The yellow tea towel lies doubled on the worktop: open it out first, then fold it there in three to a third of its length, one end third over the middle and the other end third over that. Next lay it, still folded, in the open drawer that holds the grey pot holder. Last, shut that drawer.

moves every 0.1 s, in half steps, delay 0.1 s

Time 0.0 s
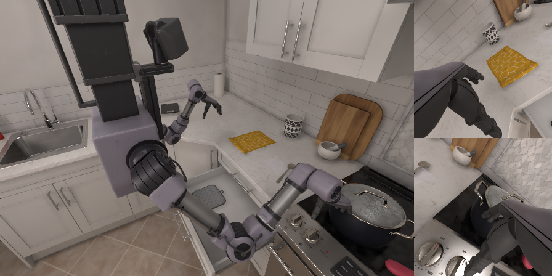C533 R610660368500600500589500545096t515488623i526605624m505606625r484606622l460602603e523655336 L508638533500600500411500455096t515512623i526395624m505394625r484394622l460398603e445655502

hold
R490498515500498500500r500497500l500498501 L514506498499506502500t500497501i500503501m500504500r500504500l501502501
R477494537500496500500t500507502i500496501m500498500r501494500l501496502 L537516494496516503500t500492502i500504501m500502500r501506500l501504502
R466492563500494500500t500502501i500499501r500499500l500499500 L560524488494526504500t500499500i500501500r500501500l500501500
R457490579500494500500t500503501i500497501m500495500r500498500l500499501 L576528483494534504500t500498500i500502500m500503500r500502500l500501501
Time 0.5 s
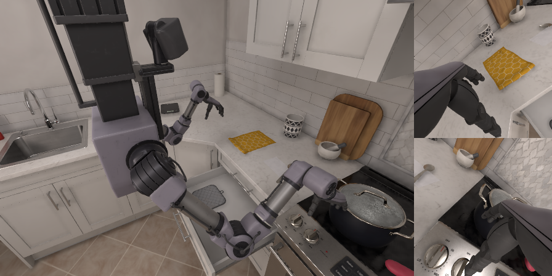C533 R607659372500600500589500546096t515491624i526603625m505605625r484602622l461599605e523656339 L513640533499600498408498462095t515507625i526398625m505396625r484398622l461401605e448655501

R459492589500492500500t500505500i499495500m500493500r500495500l501497502 L584530475495538504500t500497500i500505500m500507500r500505500l501503502
R467492591500492500500i499494500m500495500r500495500l501494503 L583528468496538503500t500493500i499506500m500509500l501506503
R482492594500490500500t500507500i499493499m500494500r501494500l501494503 L581526460497538501500t500492500i499507500m500510500r501506500l501506503
R491494597499490502500t500504500i499492500m500495500r500495500l501493503 L578522457498538499500t500495500i499505500m500505500r500505500l501507503
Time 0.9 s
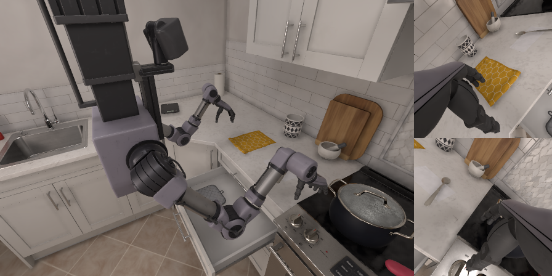C533 R599657393501600500585500552084t515498625i525596625m505598625r485597622l462594607e519659362 L532647526494600495401494491080t515501624i525405625m505406625r485404622l462406607e464651491

R498496602499490502500t500506500i499491500m500492500r501493500l502492502 L577522450498538499500t500494500i499507500m500505500r501507500l502508502
R502496602500490500500t500508500i499495500m500491500r501492500l501495502 L575520446497538496500t500494500m500505500r501509500l501504501
R503496600500488500500t500510500i499494500m500490500r501490500l501496500 L570518441499536497500t500491500i499507500m500508500r501510500l501504500
R503494600500488500500t500510500i500495500m500490500r501490500l501495500 L568514436499536497500t500495500i499506500m500505500r500505500l501506500
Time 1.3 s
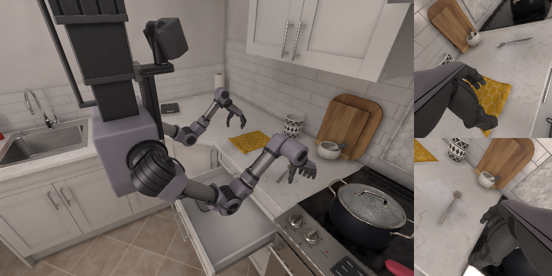C533 R599656414500600499581501558065t515507625i524587625m505587625r486586622l464586610e517654382 L547651514494600496402495519065t515493624i524413625m505413625r486414622l464413609e474646483

R503494600501490498500t500510500i499493500m500490500r501489500l502492500 L566512432500538496500t500494500i499507500m500506500r500505500
R503496600501490498500t500510500i499491500m500495500r500495500l502491500 L565510430500538496500t500495500i500505500m500505500r500505500l501505500
R501498599500490500500t500510500i499490500m500495500r500495500l502491500 L559510427500536496500t500493500i499507500m500508500r501508500l501505500
R503494600502490501500t500509500i499489500m500495500r500494500l502492500 L559508420501538494500t500491500m500505500r500505500l501505500
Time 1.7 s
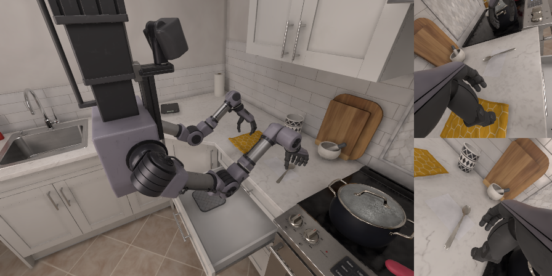C533 R599656433500600499577501564045t515518625i523577626m505578625r487577622l466576610e516648393 L559653502495600497409496542052t515487624i524420625m505420625r486420622l465420609e481641477

R503494587503490499500t500505500i499495500m500492500r501491500l501496500 L552506419501538494500t500490500i499507500m500506500r501506500l501505500
R500498565501492498500t500504500i499495500m500495500r500495500l501496500 L549506417503538495500t500491500m500505500r500505500l501505500
R500500540t500503500i500496500m500495500r500495500l501496500 L541506424503532495500t500497500i500505500m500505500r500505500l501505500
R500498518t500503499i500497500m500499500 L531502439501526494500t500497500i500505500m500505500r500505500l501505500
